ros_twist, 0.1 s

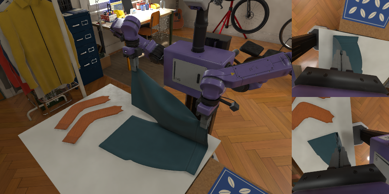R 322 -209 1122, -1 0 -100, -100 2 1, 6. L 361 217 1007, -1 0 -100, 100 -2 -1, 6. Base. Camera 907 400 1567, -58 -54 -60, -65 76 -5

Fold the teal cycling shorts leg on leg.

right_twist: {linear: {x: 0.000, y: 0.000, z: 0.000}, angular: {x: 0.00, y: 0.00, z: 0.00}}
right_gripper: {position: 0.005}
left_twist: {linear: {x: 0.005, y: -0.001, z: 0.000}, angular: {x: 0.00, y: 0.00, z: 0.00}}
left_gripper: {position: 0.007}
cmd_vel: {linear: {x: 0.000, y: 0.000}, angular: {z: 0.00}}
